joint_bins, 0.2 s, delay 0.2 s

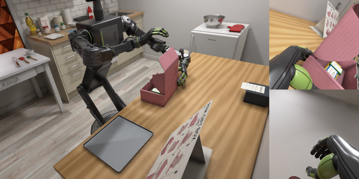R joints 91 27 -100 124 -27 -75 104, 502 59 1188, 85 43 -31, 27 15 95, 31, tips 15 24 124, 22 70 125, 4 70 125, -12 70 122, -27 73 109. L joints 41 33 -39 63 120 -64 -10, 536 119 902, -40 -84 -38, -90 43 0, 96, tips 15 12 123, 21 -106 124, 4 -106 126, -13 -107 122, -28 -104 102. Torso joints 433. Base. Camera 1023 -828 1519, -56 62 -55, 78 63 -7

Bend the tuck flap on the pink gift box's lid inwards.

127 133 125 119 121 143 138 52 128 130 128 128 124 128 128 126 128 128 126 128 128 126 128 128 128 128 128 128 128 128 255 128 128 128 128 128 128 128 128 128 128 128 128 128 128 128 128 128 128 128
